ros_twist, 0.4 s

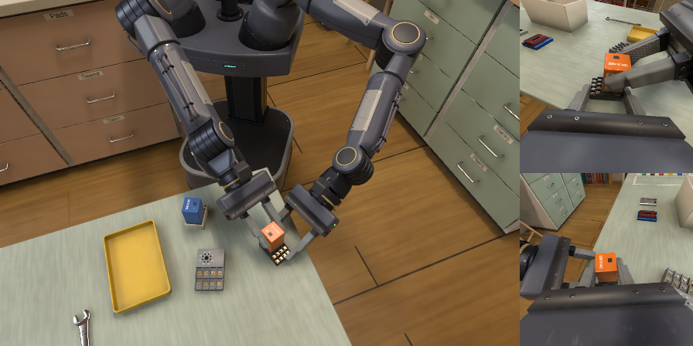R 676 304 60, 50 68 -53, 80 -60 0, 34. L 670 320 17, 71 -52 -47, -59 -81 0, 59. Camera 951 354 669, -56 -15 -82, -24 97 -1

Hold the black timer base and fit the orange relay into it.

right_twist: {linear: {x: 0.001, y: 0.000, z: 0.013}, angular: {x: 0.01, y: 0.00, z: 0.01}}
right_gripper: {position: 0.000}
left_twist: {linear: {x: -0.002, y: 0.001, z: -0.002}, angular: {x: 0.00, y: 0.00, z: 0.00}}
left_gripper: {position: 0.049}
